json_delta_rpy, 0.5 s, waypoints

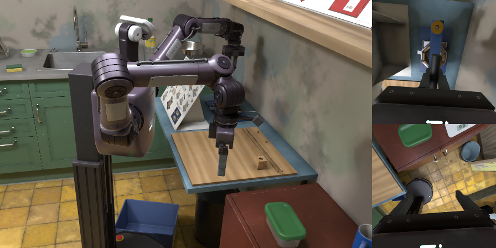R 405 -311 285, 0 0 -100, 0 -100 0, 110. L 447 649 261, 0 0 -100, 94 33 0, 17. Base. Camera 365 -1183 842, -7 89 -46, 99 10 5

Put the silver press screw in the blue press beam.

{"right": {"position": {"x": -0.1, "y": -0.5, "z": -0.1}, "rotation": {"roll": 0.1, "pitch": -0.1, "yaw": 0.0}}, "left": {"position": {"x": -0.1, "y": -0.3, "z": -10.8}, "rotation": {"roll": 0.4, "pitch": -0.2, "yaw": 0.5}, "grip": 0.00}, "base": {"forward": -0.1, "left": 0.0, "turn_left": 0.0}}
